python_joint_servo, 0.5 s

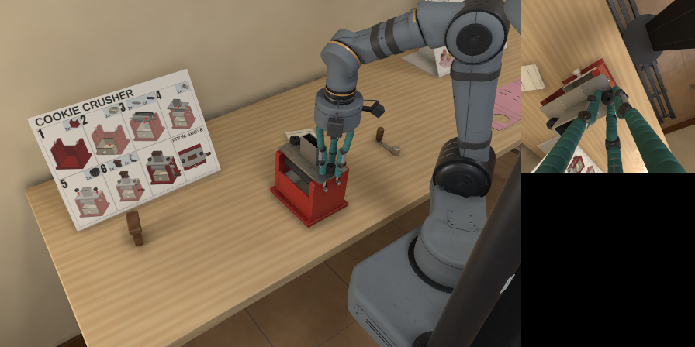R joints 51 -81 5 117 -19 68 -93, 399 11 164, 1 -1 -100, -97 -25 0, 27. Torso joints 771. Base. Camera -187 591 872, 62 -40 -67, -55 -83 -1
arm.servo_j([0.899, -1.416, 0.079, 2.042, -0.340, 1.195, -1.627])
arm.gripper.move(0.027)
torso.move(0.771)
base.move(0.000, 0.000, 0.000)

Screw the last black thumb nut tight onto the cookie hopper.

arm.servo_j([0.937, -1.454, 0.101, 2.021, -0.330, 1.187, -0.577])
arm.gripper.move(0.023)
